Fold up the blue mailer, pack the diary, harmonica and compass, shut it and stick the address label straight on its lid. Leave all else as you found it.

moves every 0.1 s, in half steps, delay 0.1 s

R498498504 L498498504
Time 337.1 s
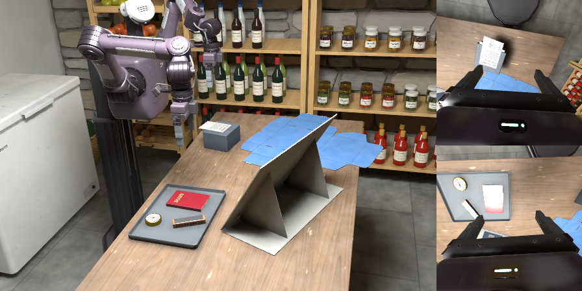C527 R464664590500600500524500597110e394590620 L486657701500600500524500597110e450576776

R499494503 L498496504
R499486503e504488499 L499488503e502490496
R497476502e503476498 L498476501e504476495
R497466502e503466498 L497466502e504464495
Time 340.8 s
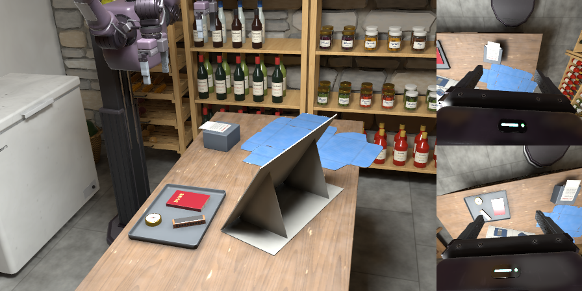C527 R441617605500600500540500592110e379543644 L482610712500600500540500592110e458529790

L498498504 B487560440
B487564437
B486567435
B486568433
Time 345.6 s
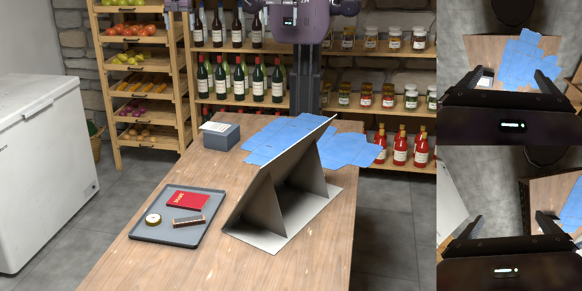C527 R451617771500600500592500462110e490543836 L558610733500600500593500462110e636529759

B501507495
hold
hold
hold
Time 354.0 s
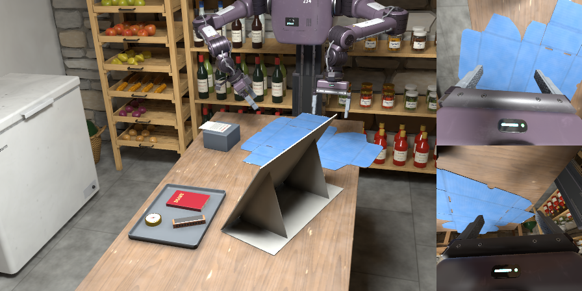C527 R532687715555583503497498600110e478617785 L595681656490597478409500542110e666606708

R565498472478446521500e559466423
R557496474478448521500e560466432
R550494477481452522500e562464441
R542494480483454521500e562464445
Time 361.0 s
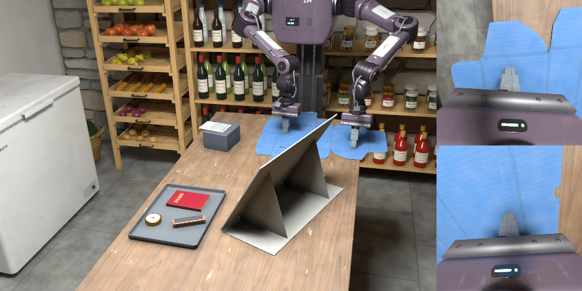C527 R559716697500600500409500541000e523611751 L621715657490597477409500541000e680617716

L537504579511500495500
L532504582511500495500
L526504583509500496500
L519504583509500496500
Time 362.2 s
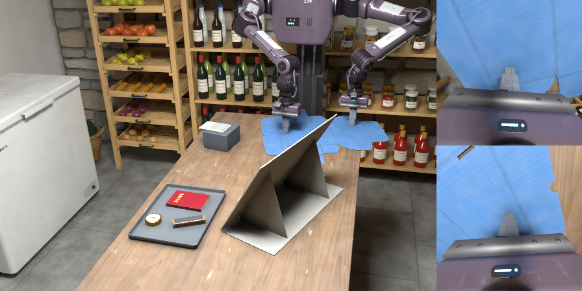C527 R559716697500600500409500541000e523611751 L632716710498600495409500540000e698613729

L473504580508500497500
L477504563505500497500
L482504543503500498500
L490504521
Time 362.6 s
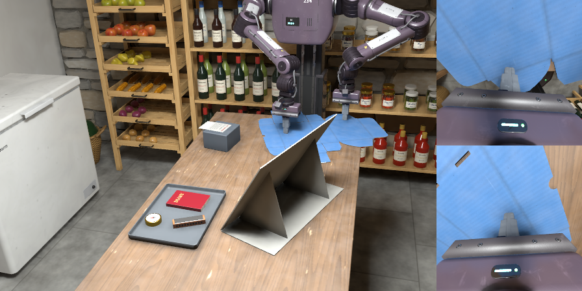C527 R559716697500600500409500541000e523611751 L628716724500600499409501540000e695616727

L496498505499502503500
L502468496493510507500
R498496501 L507438486484518515500
R496466498 L512444485475528524500
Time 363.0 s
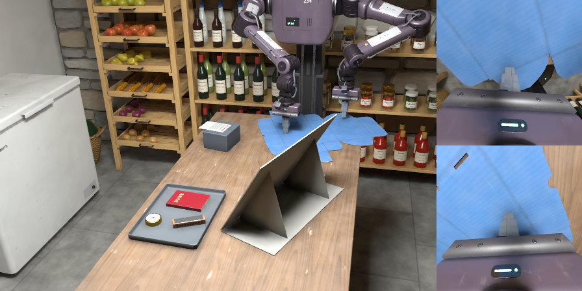C527 R559716697500600500409500541000e523611751 L628711725496600496411499545000e697615728

R495430489500500500540 L513468491469536530500
R489420472500500500540 L514482496466540532500
R480428455500500500540 L514486496466540532500
R477438443500500500540 L513486491463540531500
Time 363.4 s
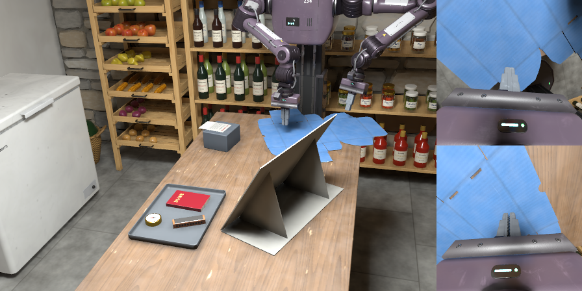C527 R557702692500600500409500541010e522604751 L631704723472594479427493568000e713601750

R476448442500500500540 L512488492464540533500e514456562
R484468465500500500540 L516490495464540533500
R495488489499500498540 L515488497461542532540
R497498502500500500540 L514488503463542531540
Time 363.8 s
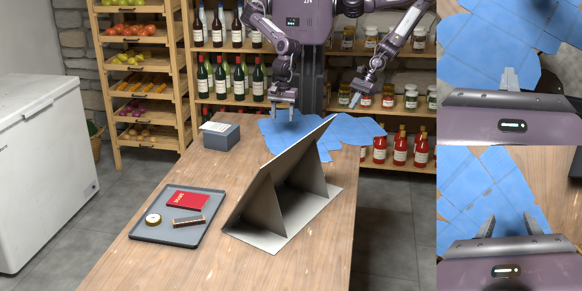C527 R554693682500600501409500542068e530601749 L634702722442576469452499588000e717591764

R497500507498500501535 L513488506466540532540
R499500506 L514488507466540532540
L516488506464540533540
L514488507466540532540
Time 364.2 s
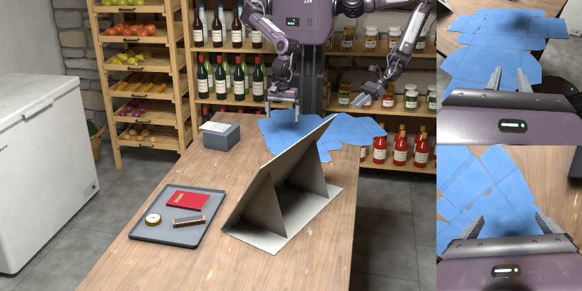C527 R554693682500600500409500541110e530601749 L637699722418551474479516596039e717591763

L515488509466542532540
L517488511466542532540
L517488511469538530535
L508492509482522519500
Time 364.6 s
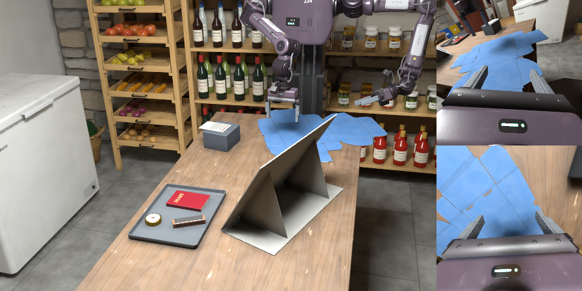C527 R554693682500600500409500541110e530601749 L642697724403525492503539592096e715600754

L500496507494508506500
hold
hold
L498498501
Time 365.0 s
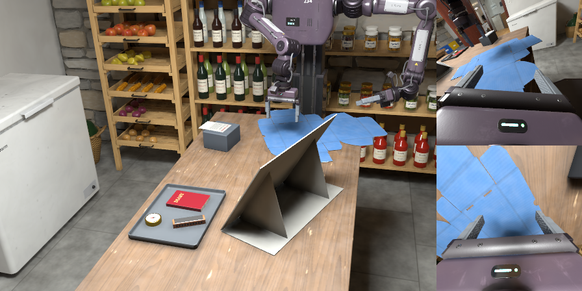C527 R554693682500600500409500541110e530601749 L642697724402519498507544590110e713605750

hold
L497500499
L497500499
hold
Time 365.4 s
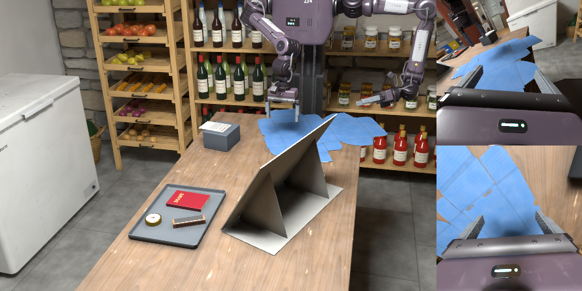C527 R554693682500600500409500541110e530601749 L642697724402519498507544590110e713605750

hold
R506506513500500500460 L506494491512484490460
R510516520500500500460 L513490480526466478460
R512520526500500500460 L516490477532460472460
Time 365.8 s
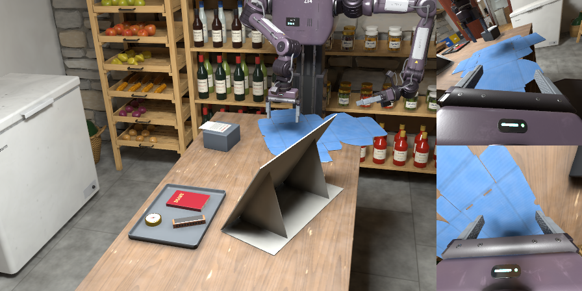C527 R555695683500600500409500541110e529601749 L643696722404525491501538593110e714603752

R512520526 L517490479532460472500
R513520523499500498460 L518492476532462472460
R511520521500500500460 L519494471532462472460
R511520521500500500460 L517498467532460472460
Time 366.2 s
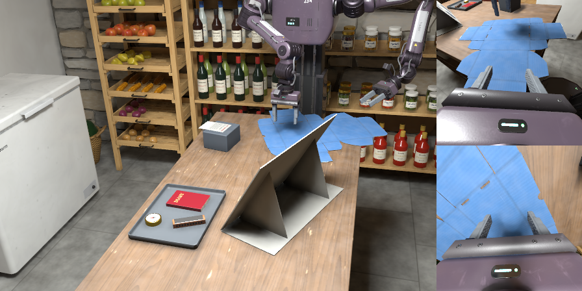C527 R557699687500600500409500541070e527603750 L647695716417549473478516596070e717590764

R511520521500500500460 L516500463530460473460
R513520523500500500460 L515502457529462471460
R513520523500500500460 L514504448531462470460
R511520521499500498468 L511508440532462472460
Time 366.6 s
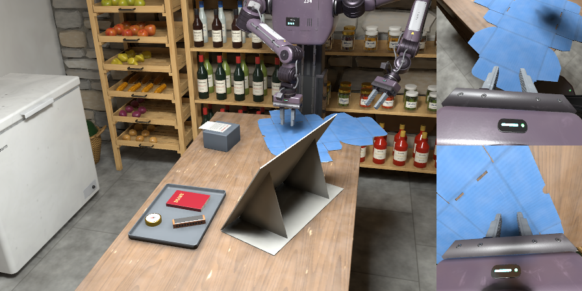C527 R561704691500600500409500541024e525605750 L651695707440572466452502588036e716583770

R511520521 L508512435532460472470
R511520521 L507516426532460472500
R513520523 L505518423532460472500
R513520523 L505522420532460472500
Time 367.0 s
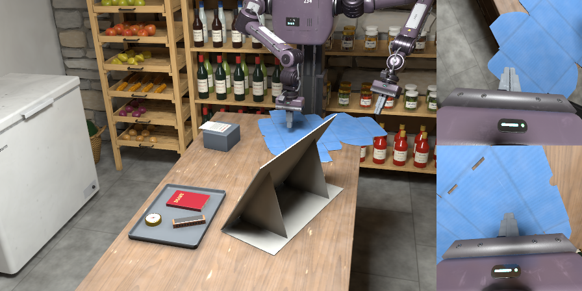C527 R563709695500600500409500542000e524608751 L652699691466590471428495569000e716591761

R511520521 L505526423530462473500
R504522514 L500538431527466475500
R500522507 L498554442523472477500e424570399
R499514503 L496572464515482486500e436552427
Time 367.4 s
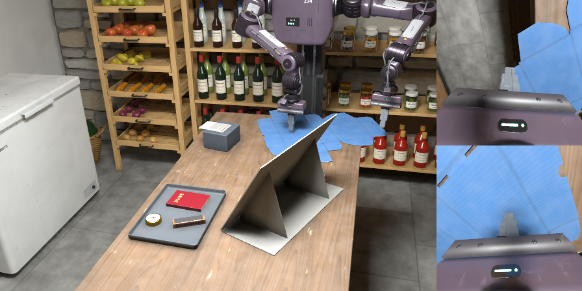C527 R565714698500600500409500542000e524611751 L653706674490598486411498546000e707608739

L497576488507492493500
L508550526
L516516557
L517500570500500500500
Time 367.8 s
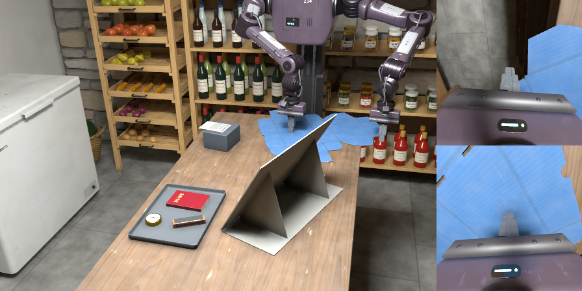C527 R565715698500600500409500541000e524612751 L654719673496600491409500540000e698616730

L513500571503500501500
L508500571506500501500
L505500570506500501500
L503498570506500501500
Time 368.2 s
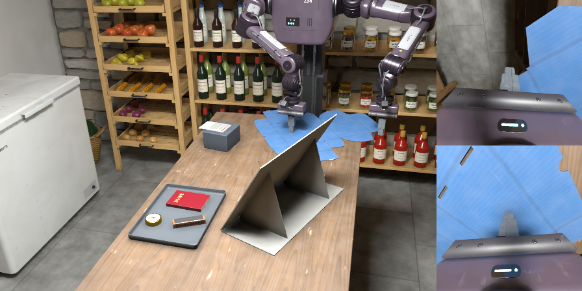C527 R565715698500600500409500541000e524612751 L656719689496600493409499540000e705611737

L501498571507502500500
L499498572507500500500
L495500573507500500500
L492500572508500502500
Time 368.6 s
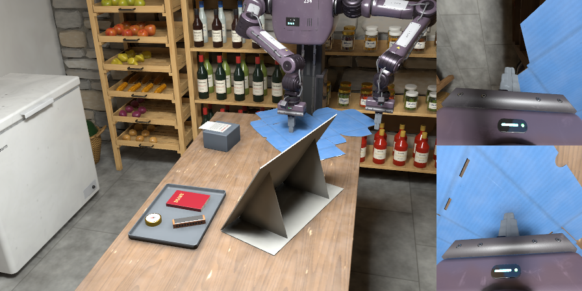C527 R565715698500600500409500541000e524612751 L657719704496600498409497540000e709607742

L489498571510500501500
L486498569510502501500
L484498570510502501500
L481500570510500501500
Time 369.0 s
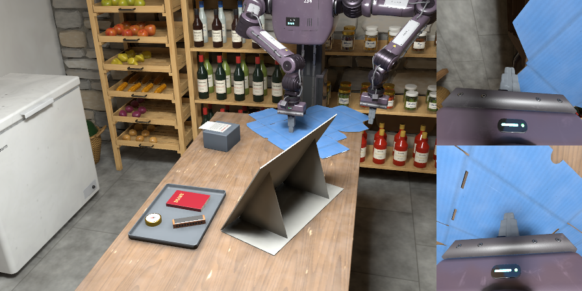C527 R565715698500600500409500541000e524612751 L654719719495600505409493541000e710605745

L478500569510500501500
L476500569511502502500
L474498567513502501500
L471498565513500501500
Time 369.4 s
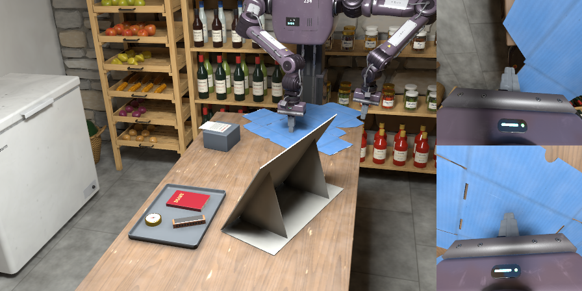C527 R565715698500600500409500541000e524612751 L650719734494599513409489541000e710606745

L468498564512500500500
L465500563511502502500
L464500562513502501500
L461498561513502501500
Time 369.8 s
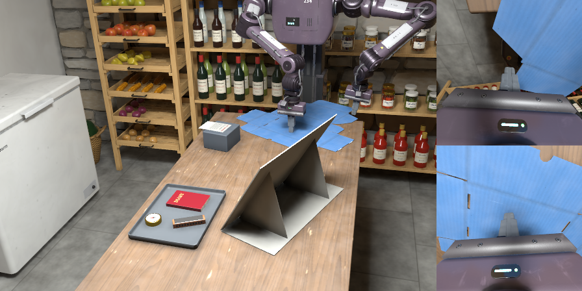C527 R565715698500600500409500541000e525612751 L643719747493597522410485540000e709610743

L459498558513502501500
L456500557513502501500e472536473
L456500553513502501500e469536470
L464498543510502501500
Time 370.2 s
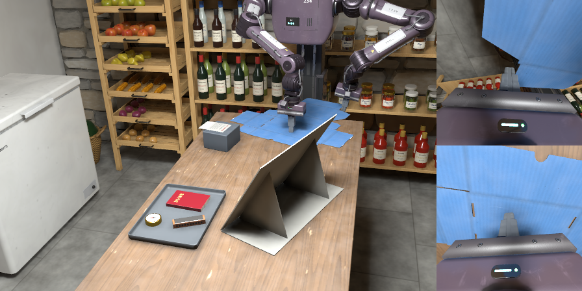C527 R565715698500600500409500541000e525612751 L634719760493595532410480540000e704617738

L473498532508502502500
L485498517
hold
hold
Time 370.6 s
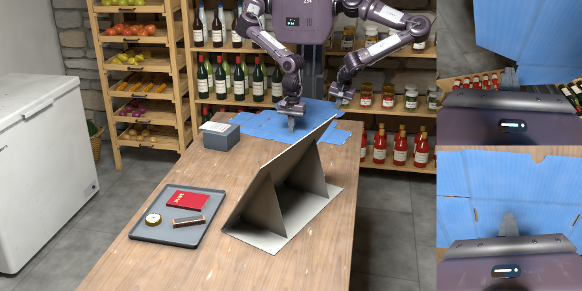C527 R565715698500600500409500541000e525612751 L629719765493593537411477540000e700622735

R498500504
R498502504
L499500503
L498500504
L485500514
L471498526
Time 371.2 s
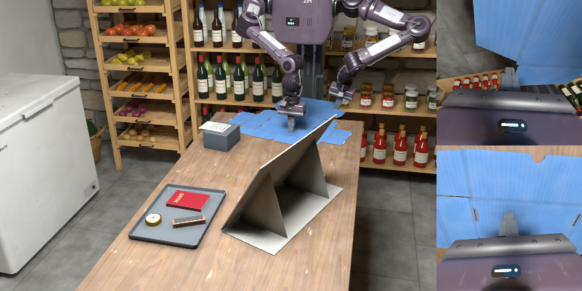C527 R565716698500600500409500541000e525612751 L629719765493593537411478540000e700622735

L466498532
L463498531
L464500529
L467500526
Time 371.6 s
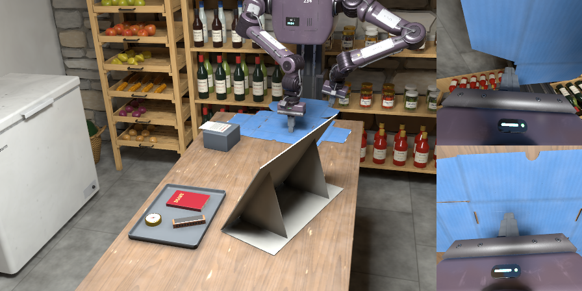C527 R565716698500600500409500541000e525612751 L621719772493593537411477540000e695628732

L480500518
R498494501500500500500 L498498504498500501500
R489460498 L535496477489508509500
R474424493500500500540 L569492452480516518500
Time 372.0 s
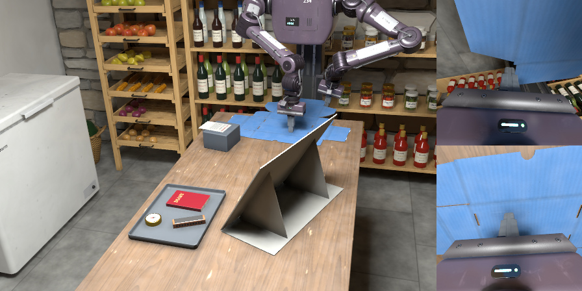C527 R565714698500600500409500541000e525612751 L619719773492593535412477541000e691632731

R449418488500500500540 L584490442475520524500
R427432481500500500540 L581488442471520526500
R414442475500500500540 L572486438468524528500
R415450477500500500540 L561484436463528531500
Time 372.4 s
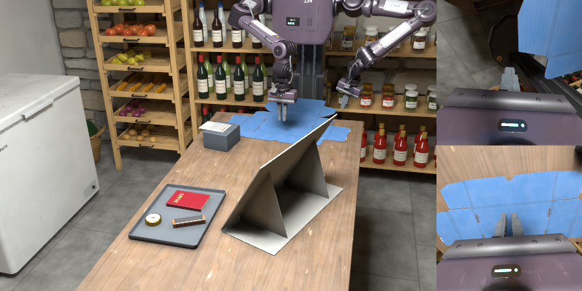C527 R553698694500600500409500541017e517602752 L637717760479596519424472558000e710608745

R447470485500500500540 L544482443461530535500
R482490498500500500540 L526480452459530536500
R499498503500498500540 L509480458456530536500e503462529
R501498502500500500540 L496478464458530537500
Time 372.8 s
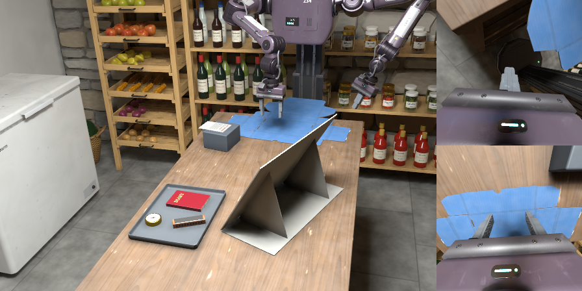C527 R543693691500600500409500541075e512598754 L645713748457590499446475581000e715587758

R499500503500500500528 L486476471459530536500
L479476475459530536500
L474474479459530536500
L475474480461530535540
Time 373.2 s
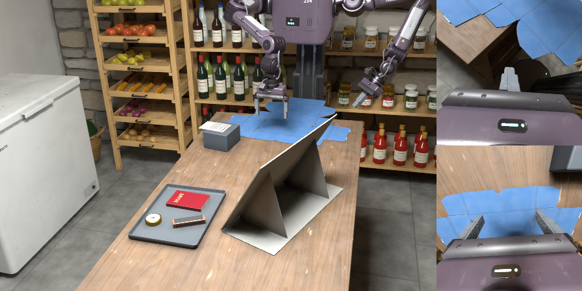C527 R544693691500600500409500541110e512598754 L642708741432572486472491596000e715586760

L475474483461528535540
L475474483459528536540
L473472484459530536540
R499498503 L473472484461530535540
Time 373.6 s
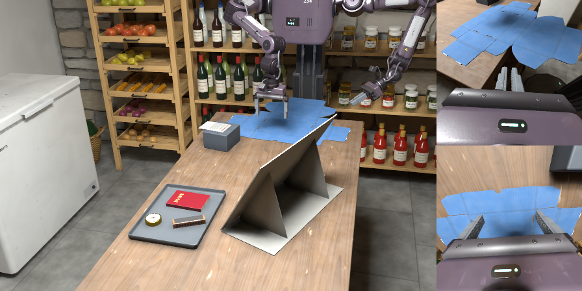C527 R544693691500600500409500541110e512598754 L637702737412546486493516598016e715593756

L474472486461530535540
L476474489461528532540
L485484495477516520540
L494494502493504507540
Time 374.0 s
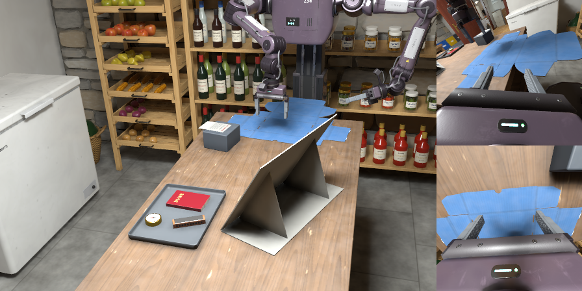C527 R544693691500600500409500541110e512598754 L632697734402520497506543590073e713603750

L499498503498500501529
L499498503500500500500
hold
R498506504 L498504501
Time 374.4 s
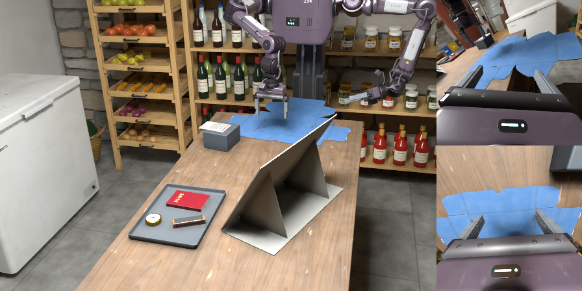C527 R544693691500600500409500541110e512598754 L632697734402519497506544589109e713605750

R494536506 L497530502
R491570508 L494558506
R489588509 L490572507
R488584508 L484570508
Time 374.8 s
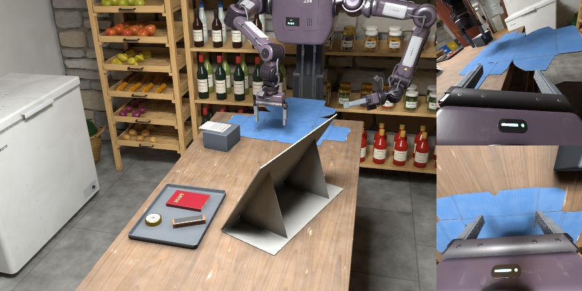C527 R542704692500600501409500541110e513603754 L631706734402519497506544590109e711611747

R493564507 L466554517e471562481
R497540507498502501500 L448536527
R499518506 L438518529
R498508504 L438498529501502497500
